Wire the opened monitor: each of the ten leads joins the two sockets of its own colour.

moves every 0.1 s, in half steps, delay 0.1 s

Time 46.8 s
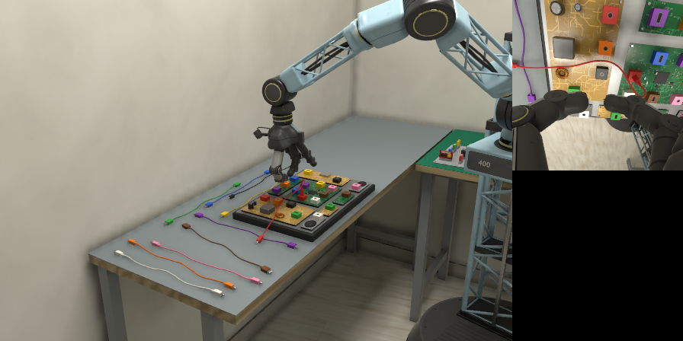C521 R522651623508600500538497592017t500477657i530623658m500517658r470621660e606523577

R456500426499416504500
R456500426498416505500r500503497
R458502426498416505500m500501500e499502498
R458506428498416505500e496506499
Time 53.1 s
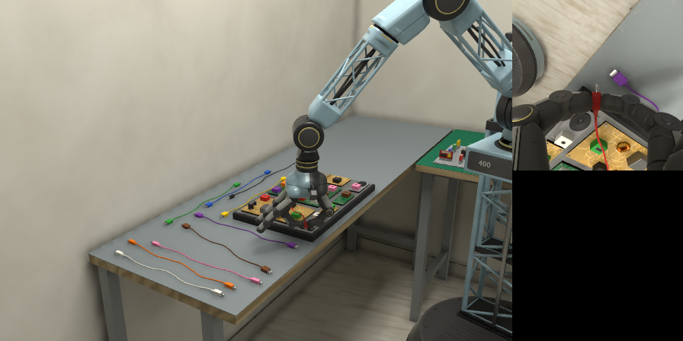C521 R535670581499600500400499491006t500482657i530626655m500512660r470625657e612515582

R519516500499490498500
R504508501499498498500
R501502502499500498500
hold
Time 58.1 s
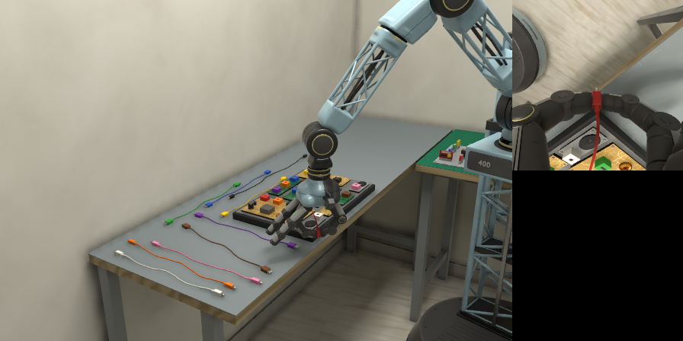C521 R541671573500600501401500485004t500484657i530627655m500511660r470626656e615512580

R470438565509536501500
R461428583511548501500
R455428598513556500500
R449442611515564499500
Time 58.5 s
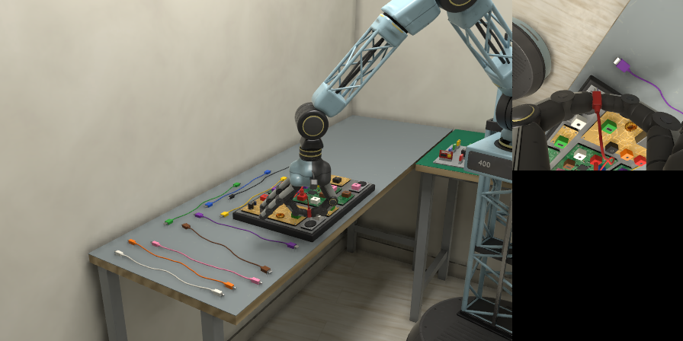C521 R535660585500600506400499510004t500484657i530626655m500511660r470626656e618509580

R446464618518568496500
R441484624517570494500
R439496629516572492500
R439502631515574488500
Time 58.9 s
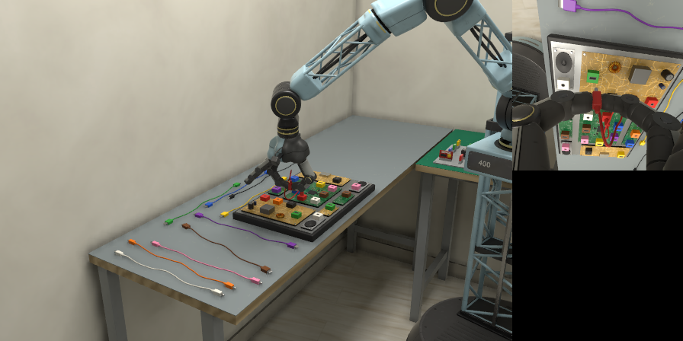C521 R522650613509598516421497561004t500484657i530627655m500511660r470626656e607520580

R442506626513572489500
R447520611511562490500
R460536592508550491500
R472550560504534494500
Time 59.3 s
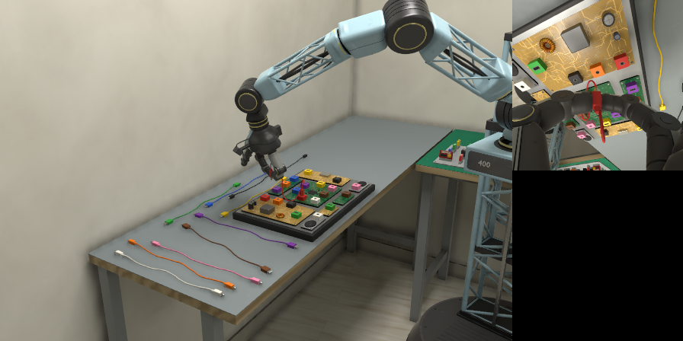C521 R510653637525595516459495591004t500484657i530627655m500511660r470626655e590540590

R485554535503520497500
R494542513
R499530503
R500514500
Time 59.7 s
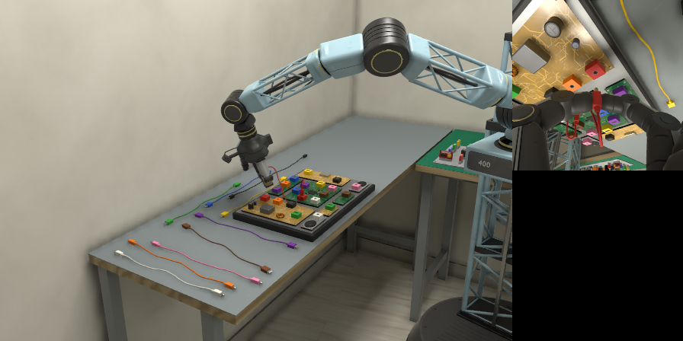C521 R507663644530594514472495596004t500484657i530627655m500511660r470626655e584549594

hold
R500498500500500500500
hold
hold
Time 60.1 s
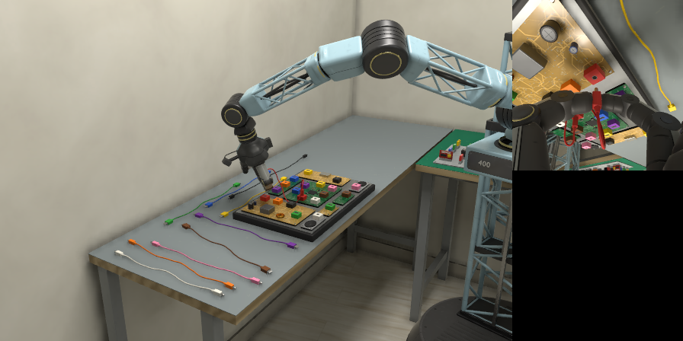C521 R507664644530594514471495596004t500484657i530627655m500511660r470626655e584550594

R501506497
R502510495
R501518491499498503500
R501520491
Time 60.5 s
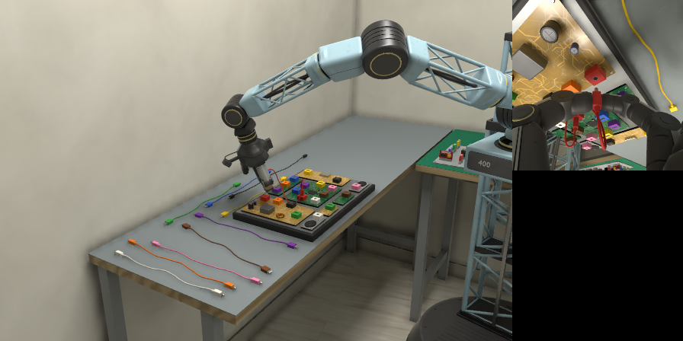C521 R507665644530594514471495596004t500484657i530627655m500511660r470626655e584550594

R502520493
R501518496
R501512497
R502506499
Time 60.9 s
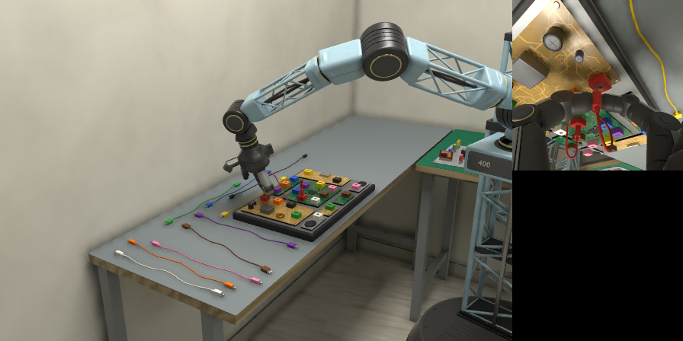C521 R508669642529595514471495595004t500484657i530627655m500512660r470626655e584551593

R500504500
R500504500
hold
hold
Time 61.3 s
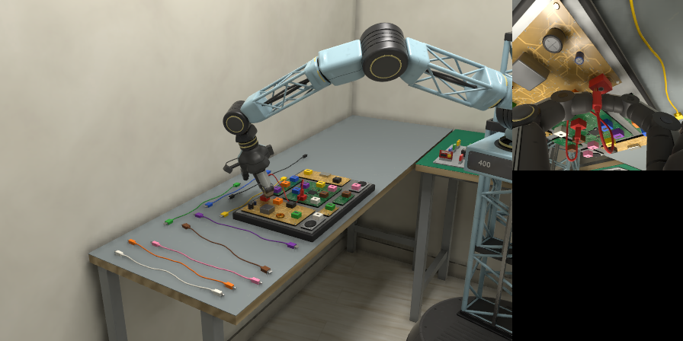C521 R508669642528595514471495595004t500484657i530627655m500512660r470626655e584551593

R500502500
R501498502
R498498507
R498498511
R498502507
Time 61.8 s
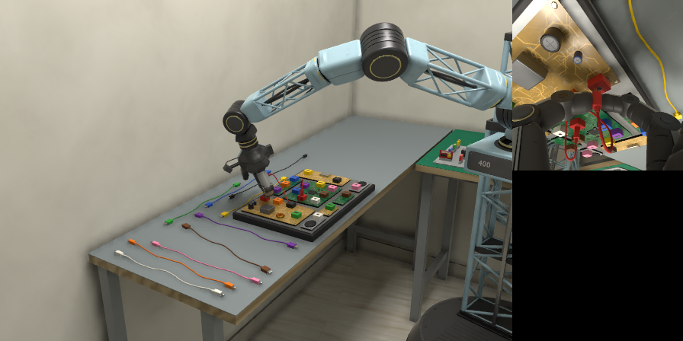C521 R507669643528595514471495595004t500484657i530627655m500511660r470626655e584551593

R501508502
R502514499
R503522501
R503526501
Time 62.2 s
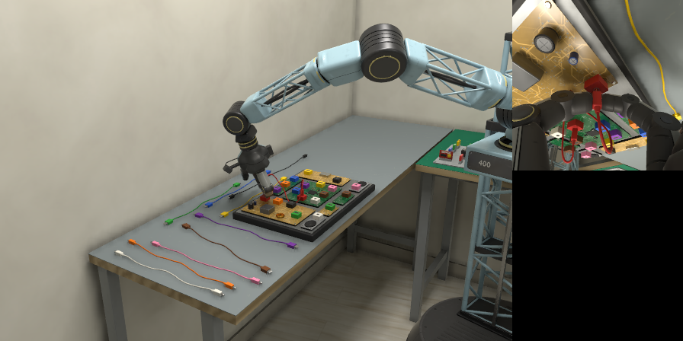C521 R507671644528595514471495595004t500484657i530627655m500512660r470626655e583552594

R503526501
R503520501
hold
hold
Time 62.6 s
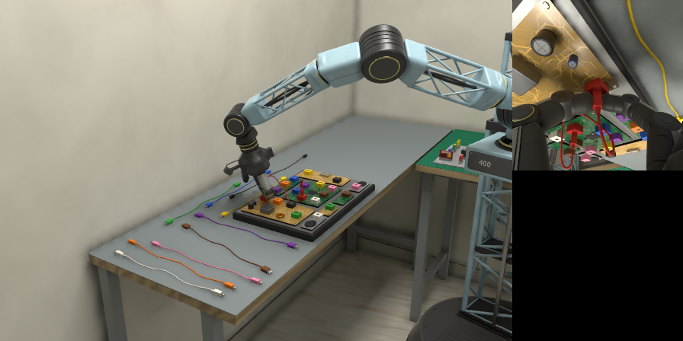C521 R508672644528595513471495595004t500484657i530627655m500512659r470626655e583553594

R503512501t500511494m500480489
R503506501t500500501m500499500
R503504501t500499500
R502504499m500501500
R500502500t500499500
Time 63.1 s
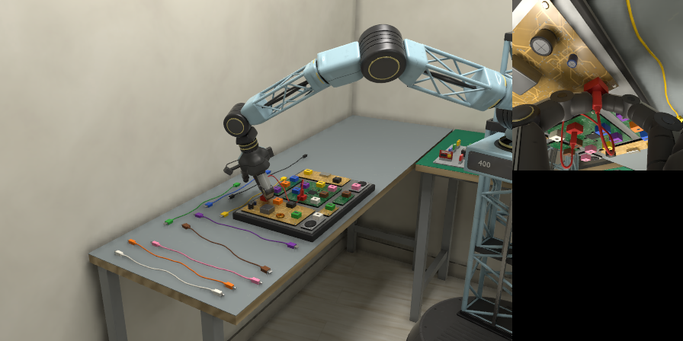C521 R508672644528595514471495595007t500483657i530627655m500513660r470626655e583552594

R500498500t500499500
R496488499t500495500m500504500
R490474497499500503500t500490501i500499501m500510500r500499501
R484456495496500508500t500486500m500514499e512476498
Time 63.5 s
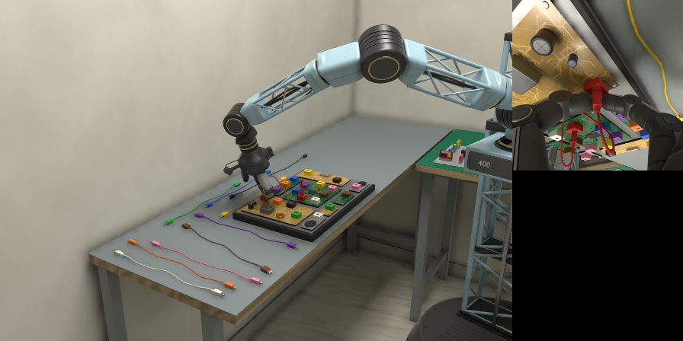C521 R507670644528595514471495595012t500480657i530626655m500515660r470626656e583551595

R482446496496500512500t500490501m500511500
R481440494494500515500t500496500i500499501m500505500
R484444495493500515500
R486456496494500513500
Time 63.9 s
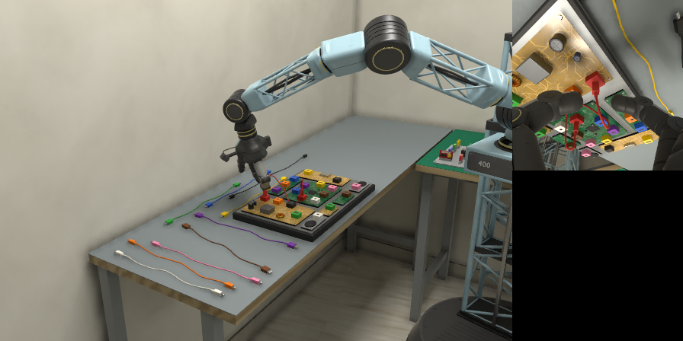C521 R503659642520598510471496596033t500470657i530625656m500527660r470625656e588543595

R493472498496500508500
R497488497497500503500t500500501
hold
R500500500
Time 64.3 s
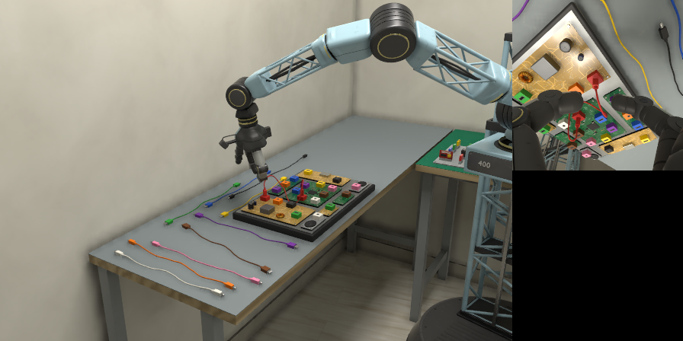C521 R501654642515599507471497596033t500470657i530625657m500527660r470625656e589539596

R500500500
R501500502
R503500508 B501500501
R506500511 B503500504
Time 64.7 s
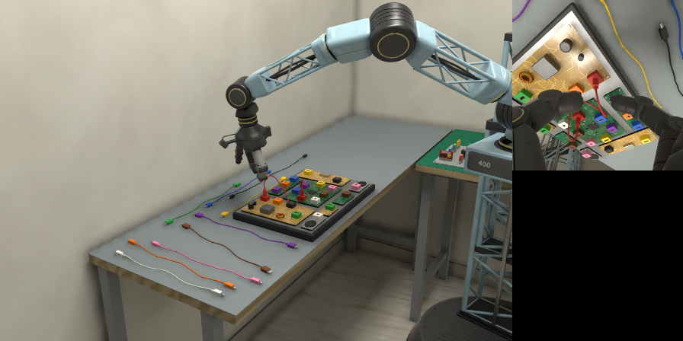C521 R501654642515599507471497596033t500470658i530625657m500527660r470625656e589539596

R509500514500502500500 B505500506
R510500518 B507500509
R514500529500502500500 B509500511
R517500537500504500500 B510500514
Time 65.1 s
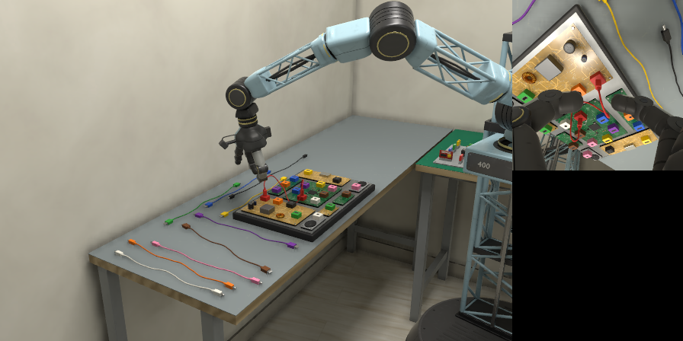C521 R501654640515599507470498595033t500470658i530625657m500527660r470625656e589538594

R520500546 B512500516
R523498554500504500500 B513500517
R525500559500506500500 B515500518
R527500567502508499500 B515500520
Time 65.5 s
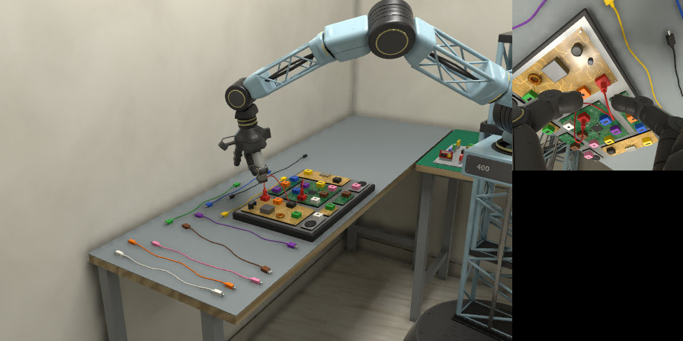C521 R501654637515599507469498595033t500470658i530625657m500527660r470625656e587536590

R529500571502508499500 B516500521
R527500573500506500500 B516500521
R527498579500508500500 B517500521
R529500579500508500500 B516500521
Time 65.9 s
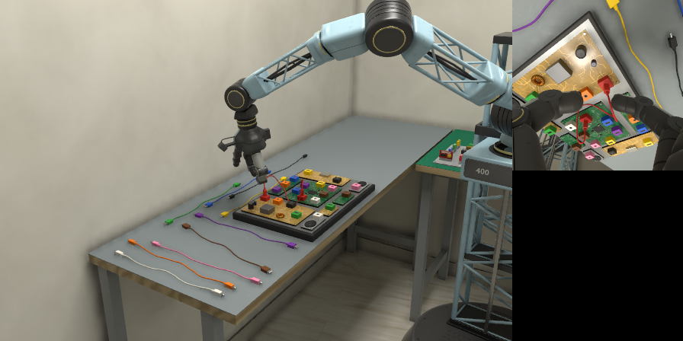C521 R500654636514599507468498595033t500470658i530625657m500527660r470625656e584534585

R529498577500508500500 B516500521
R527498578500508500500 B515500520
R524500576502508499500 B515500518
R525500572502508499500 B513500517
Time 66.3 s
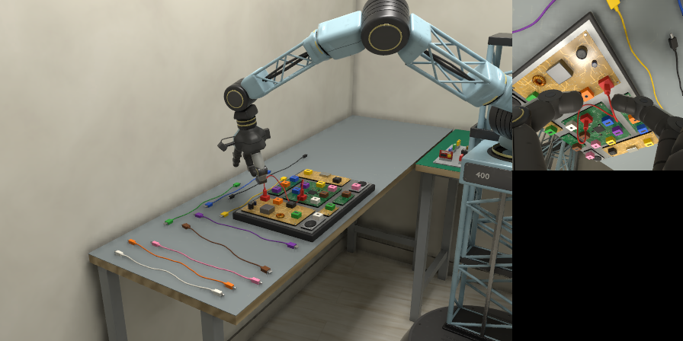C521 R500654636515599507468498595033t500470658i530625657m500527660r470625656e580532581

R522500564500506500500e498498524 B512500515
R520500559500506500500 B510500513
R516500554500506500500 B509500511
R514500546500506500500 B507500509
